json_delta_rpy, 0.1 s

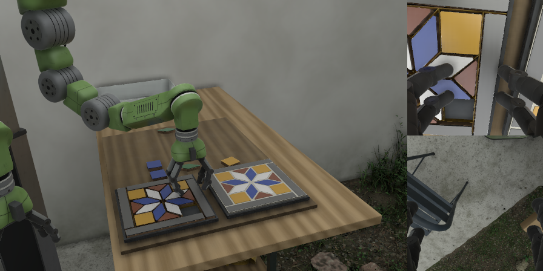R 446 -268 137, 0 0 -100, 0 100 0, 126, tips 18 -74 147, 18 74 147, -18 74 147, -18 -74 147. L 543 199 60, 0 0 -100, 65 76 0, 50, tips 19 33 146, 18 -33 147, -18 -34 147, -18 34 147. Base. Camera 1056 -575 630, -47 78 -41, 87 49 -5

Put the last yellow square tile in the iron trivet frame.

{"left": {"position": {"x": 0.4, "y": 20.9, "z": 2.6}, "rotation": {"roll": 0.0, "pitch": 0.0, "yaw": 1.2}, "ring": {"ring_x": 0.0, "ring_y": -1.4, "ring_z": 0.0}}}
